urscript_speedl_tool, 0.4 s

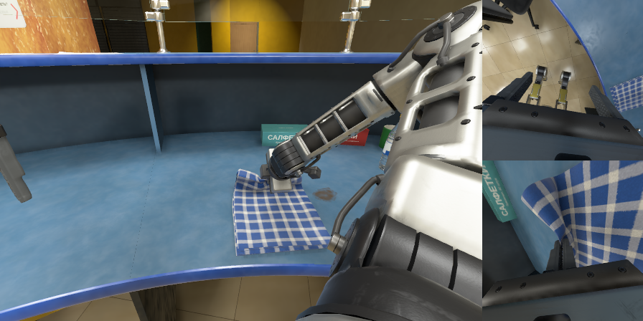R 90 353 557, -6 71 70, 7 70 -71, 4. L -276 136 146, 0 100 0, 58 0 81, 110. Camera 408, 0 46 89, 100 0 0

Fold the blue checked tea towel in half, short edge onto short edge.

speedl(in_tool([0.001, 0.098, -0.130, -0.23, -0.02, 0.01]), a=5) # right
rq_move(255) # right
speedl(in_tool([0.000, 0.000, 0.000, 0.00, 0.00, 0.00]), a=5) # left
rq_move(0) # left
